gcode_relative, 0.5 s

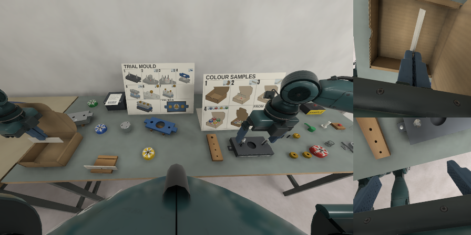R 347 -282 178, -1 -1 -100, -1 -100 1, 110. L 404 579 112, 1 1 -100, 100 1 1, 2. Base. Head 0 46. Camera 110 0 533, 70 0 -72, 0 -100 0

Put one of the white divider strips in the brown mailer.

T2 G91 G1 X1.9 Y0.1 Z-31.4 A0.0 B0.5 C0.5 S3.6
